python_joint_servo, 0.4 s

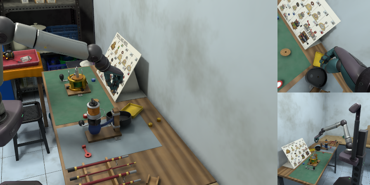R joints 23 27 40 91 5 36 -38, 586 144 166, 1 0 -100, 72 70 0, 0, tips 15 43 124, 24 54 125, 6 54 125, -10 41 61, -21 40 55. Torso joints 575. Base. Camera 639 -1053 794, 5 88 -48, 100 -5 3
arm.servo_j([0.401, 0.474, 0.705, 1.587, 0.083, 0.626, -0.670])
arm.gripper.move(0.000)
arm.move_thumb(0.015, 0.043, 0.124)
arm.move_index(0.024, 0.054, 0.125)
arm.move_middle(0.006, 0.054, 0.125)
arm.move_ring(-0.010, 0.041, 0.061)
arm.move_little(-0.021, 0.040, 0.055)
torso.move(0.575)
base.move(0.000, 0.000, 0.000)

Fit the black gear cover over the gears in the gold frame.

arm.servo_j([-0.006, 0.334, 0.256, 1.787, -0.148, 0.348, 0.026])
arm.gripper.move(0.028)
arm.move_thumb(0.015, 0.025, 0.124)
arm.move_index(0.024, 0.068, 0.125)
arm.move_middle(0.006, 0.069, 0.125)
arm.move_ring(-0.010, 0.041, 0.064)
arm.move_little(-0.021, 0.039, 0.059)
